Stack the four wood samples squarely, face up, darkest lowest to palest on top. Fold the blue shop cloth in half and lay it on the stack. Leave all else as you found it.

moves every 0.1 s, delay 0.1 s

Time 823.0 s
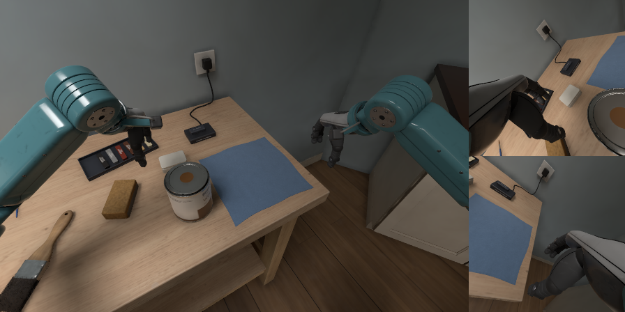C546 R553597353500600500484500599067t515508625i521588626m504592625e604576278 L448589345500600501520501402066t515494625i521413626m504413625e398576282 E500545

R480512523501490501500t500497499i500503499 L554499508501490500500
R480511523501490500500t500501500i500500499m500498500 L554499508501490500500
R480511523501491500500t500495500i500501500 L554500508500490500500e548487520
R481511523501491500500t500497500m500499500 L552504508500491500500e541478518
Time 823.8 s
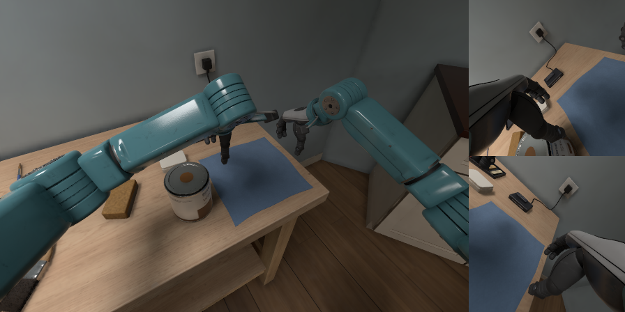C546 R537607372500600501458499591066t515506625i521588626m504587625e587576290 L489597352499600501545502411066t515494625i521413626m504413625e435568300 E500545

R493523507501497501500 L503541500e499516493
R496521503 L500539500
R500517501 L499534500
R500512501 L499526500
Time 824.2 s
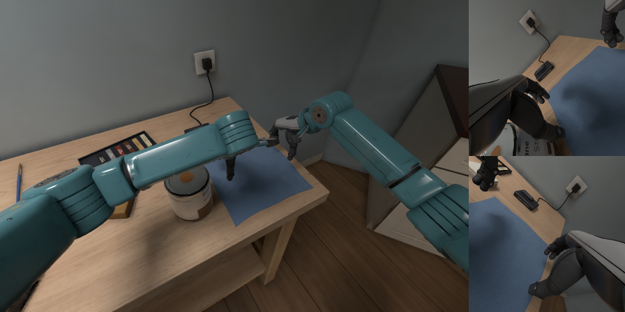C546 R535617375499600501454498589066t515506625i521588626m504587625e582577291 L490614352499600501546501411066t515494625i521413626m504413625e436573298 E500545

R500506500 L500514499
L500505500
hold
L500500500
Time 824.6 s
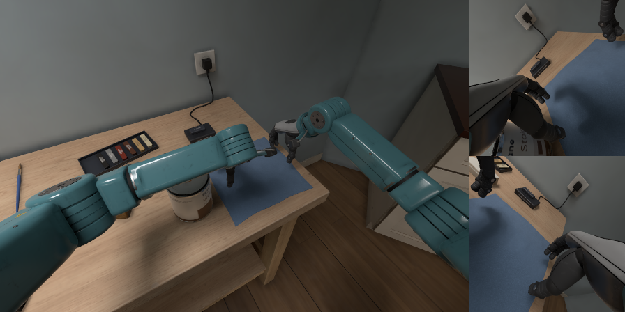C546 R535619375499600502454498589066t515506625i521588626m504587625e581579290 L490619352500600501546501411066t515494625i521413626m504413625e436576296 E500545

R500502500 L500501499
R500509500 L500508499
R500516499500500499500 L500516499
R500518499 L501518499501500500500
R500517500 L501516499
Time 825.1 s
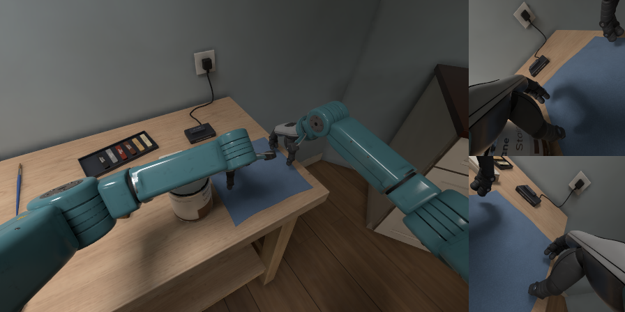C546 R535622375500600501455499589066t515506625i521588626m504587625e581580290 L490622352500600501546501411066t515494625i521413626m504413625e437578295 E500545

R500515500 L500514499
R500512500 L500512499
L500506500
R501505499t500501500
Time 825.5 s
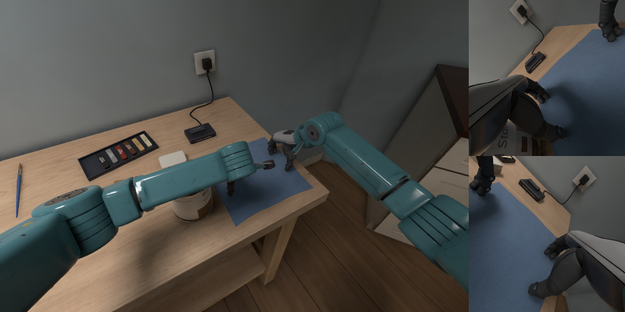C546 R535628375500600502454498589067t515506624i521588626m504587625e580582289 L490628351500600502546502411066t515494625i521413626m504413625e437580294 E500545

hold
hold
Rt500505500i500497500m500495500 L500503500500500501500t500496500i500504500m500505500
hold
